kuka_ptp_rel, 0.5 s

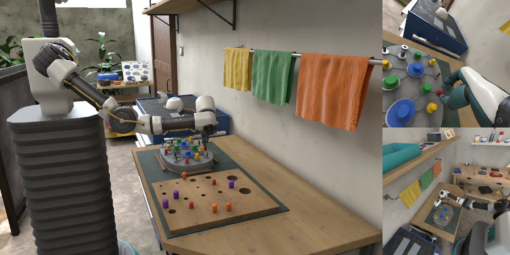R joints 42 18 50 -127 85 101, 582 -192 89, 2 6 -100, 39 92 7, 15, tips 15 32 124, 24 61 125, 7 64 126, -10 42 60, -22 40 54. Torso joints 448. Base. Camera 234 -1315 535, 24 92 -31, 97 -25 -2

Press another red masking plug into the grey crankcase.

PTP_REL {A1 -2.46, A2 10.63, A3 2.96, A4 8.13, A5 0.63, A6 2.87}
GRIP(21.6)
SET_middle({middle_x 0.0, middle_y -1.7, middle_z -0.3})
SET_ring({ring_x 0.1, ring_y -1.2, ring_z 3.9})
SET_little({little_x -0.4, little_y -1.0, little_z 2.6})
